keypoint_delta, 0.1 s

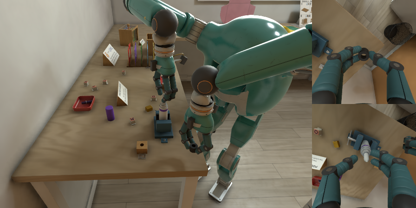R 26 346 546, 0 100 0, 47 0 -88, 29, tips 0 -23 145, 12 23 146, -12 23 146. L 121 443 393, 0 100 0, 62 0 -79, 14, tips 0 17 145, 12 -13 147, -12 -14 147. Base. Camera 501, 0 58 82, 100 0 0

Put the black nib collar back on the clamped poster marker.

R496475501502500497497500505t500500500i500500500m500499500 L499489502492500511509500489t500484494i500514494m500514494
